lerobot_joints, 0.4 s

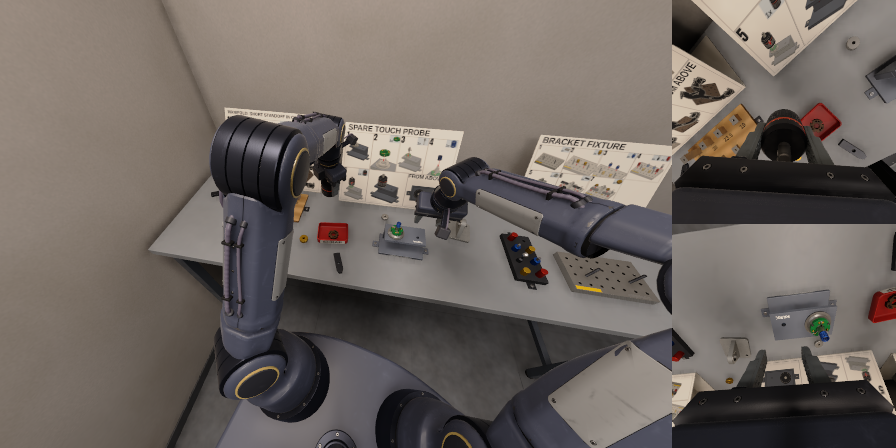R joints -13 31 16 93 -40 53 37, 530 -64 175, 33 6 -94, -16 99 0, 49. L joints -36 35 -49 83 2 56 140, 559 255 180, 22 9 -97, -52 -83 -20, 52. Torso joints 517. Base. Camera 45 28 666, 59 23 -77, 37 -93 0
{"right_j1.pos": -12.7, "right_j2.pos": 30.8, "right_j3.pos": 16.3, "right_j4.pos": 92.8, "right_j5.pos": -40.3, "right_j6.pos": 53.1, "right_j7.pos": 36.9, "right_grip.pos": 45, "left_j1.pos": -35.7, "left_j2.pos": 35.2, "left_j3.pos": -48.7, "left_j4.pos": 83.0, "left_j5.pos": 2.0, "left_j6.pos": 56.3, "left_j7.pos": 140.2, "left_grip.pos": 47, "t1.pos": 517.5, "forward.pos": 0.0, "left.pos": 0.0, "turn_left.pos": 0.0}

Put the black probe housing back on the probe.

{"right_j1.pos": -0.5, "right_j2.pos": 22.7, "right_j3.pos": 16.3, "right_j4.pos": 96.2, "right_j5.pos": -34.8, "right_j6.pos": 51.2, "right_j7.pos": 21.8, "right_grip.pos": 51, "left_j1.pos": -43.8, "left_j2.pos": 40.9, "left_j3.pos": -47.1, "left_j4.pos": 79.8, "left_j5.pos": 5.0, "left_j6.pos": 64.1, "left_j7.pos": 151.8, "left_grip.pos": 38, "t1.pos": 517.5, "forward.pos": 0.0, "left.pos": 0.0, "turn_left.pos": 0.0}
